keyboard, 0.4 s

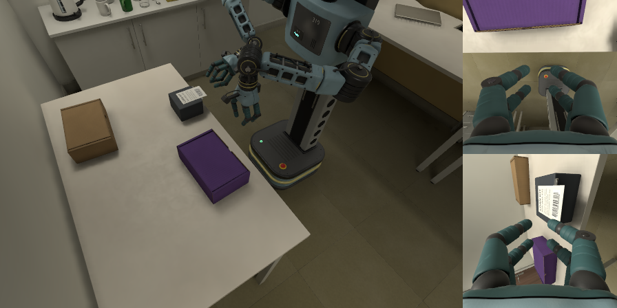R -58 678 889, -77 42 -48, 36 91 22, 22, tips 19 -19 131, 19 19 131, -19 19 131, -19 -19 131. L 66 636 636, 0 100 0, -52 0 85, 30, tips 18 23 131, 19 -23 131, -19 -23 131, -19 23 131. Base. Camera 1618, 2 80 59, 100 -3 0

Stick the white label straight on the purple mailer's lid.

R> x1 B -35 -27 -0.1
